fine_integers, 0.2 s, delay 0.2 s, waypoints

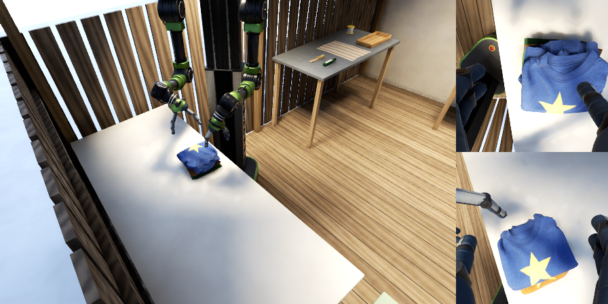R 499 -69 277, 54 42 -73, 49 -86 -13, 126, tips 0 -75 146, 12 74 147, -12 74 147. L 487 85 192, -3 -9 -100, 71 -71 4, 106, tips 0 62 146, 12 -61 147, -12 -61 147. Base. Camera 1595 446 1134, -72 -20 -66, -22 97 -5
49890,-6889,27694,-26006,-6098,-9533,12610,0,-7486,14559,1152,7419,14651,-1151,7412,14666,48678,8505,19197,28356,11683,-1025,10619,0,6240,14613,1151,-6070,14717,-1152,-6107,14736,0,0,0

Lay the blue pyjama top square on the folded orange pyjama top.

49891,-6895,27701,-26051,-6113,-9502,12610,0,-7560,14521,1152,7368,14634,-1151,7403,14629,53653,11726,22934,28563,11511,-1430,12610,0,7411,14510,1152,-7351,14706,-1151,-7345,14635,7,-23,1
